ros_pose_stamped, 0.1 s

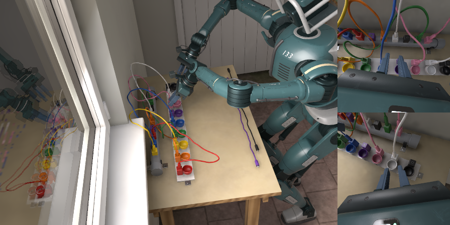R 541 -232 102, 55 31 -77, 55 -84 6, 24. L 601 -31 129, 64 -4 -77, -16 -98 -8, 24. Base. Camera 601 1213 1182, 1 -74 -67, -99 9 -11
right_pose: {position: {x: 0.5414, y: -0.2316, z: 0.1016}, orientation: {x: -0.900, y: -0.277, z: -0.330, w: 0.071}}
right_gripper: {position: 0.0236}
left_pose: {position: {x: 0.6006, y: -0.0309, z: 0.1291}, orientation: {x: -0.937, y: 0.087, z: -0.339, w: 0.012}}
left_gripper: {position: 0.0236}
base: {forward: 0.0000, left: 0.0000, turn_left: 0.000}

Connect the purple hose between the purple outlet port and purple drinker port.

right_pose: {position: {x: 0.5168, y: -0.2354, z: 0.0995}, orientation: {x: -0.904, y: -0.325, z: -0.275, w: 0.039}}
left_pose: {position: {x: 0.5568, y: -0.0139, z: 0.1288}, orientation: {x: -0.945, y: 0.150, z: -0.288, w: 0.041}}
base: {forward: 0.0002, left: -0.0001, turn_left: 0.000}
